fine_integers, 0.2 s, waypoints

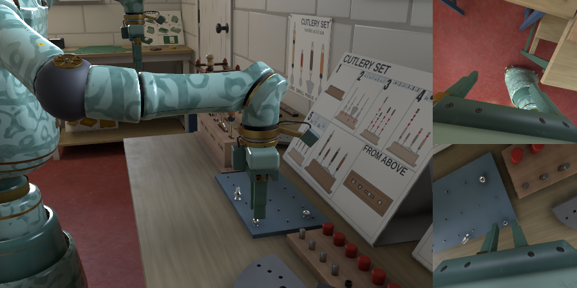R 528 -486 45, 1 0 -100, -16 -99 0, 27. L 387 317 190, 0 0 -100, 0 -100 0, 110. Base. Camera 295 -1134 402, 22 92 -33, 97 -24 -1
52765,-48572,4524,31285,-2542,88,2696,38726,31674,18991,-31415,-20,15,11000,0,0,0

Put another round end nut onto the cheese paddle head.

52516,-48504,4071,31274,-2678,80,2696,38730,31681,18991,-31415,-20,6,11000,4,8,-1
